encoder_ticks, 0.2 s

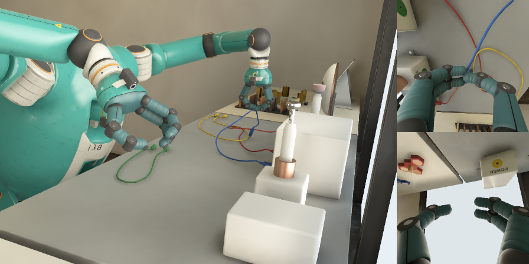R joints 79 117 -40 140 57 -67 -4, 509 -381 1003, 78 -25 -57, 30 95 1, 37, tips 0 -28 129, 12 27 130, -12 27 130. L joints 110 92 -66 107 98 -100 41, 489 359 940, 3 13 -99, -100 3 -3, 0, tips 0 9 130, 12 -2 130, -12 -3 131. Torso joints 361. Base. Camera 789 -924 1189, -35 90 -25, 92 38 8
2943,3381,1594,3643,2692,1284,1999,37,0,-28,129,12,27,130,-12,27,130,3300,3090,1297,3270,3158,908,2511,0,0,9,130,12,-2,130,-12,-3,131,361,0,0,2048

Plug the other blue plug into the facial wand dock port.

2942,3378,1593,3643,2689,1284,2000,37,0,-27,129,12,26,130,-12,26,130,3336,3090,1315,3246,3180,854,2499,0,0,4,127,12,1,129,-12,2,128,362,0,0,2048
